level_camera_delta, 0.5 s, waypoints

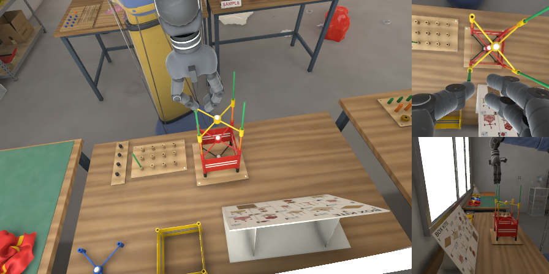R -41 420 430, 7 99 8, 99 -8 12, 14, tips 0 -19 177, 15 18 178, -15 17 178. Base. Camera 869, -5 80 60, 100 7 0

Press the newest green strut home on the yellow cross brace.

R502494486500500501501t500500500i500500500m500500500
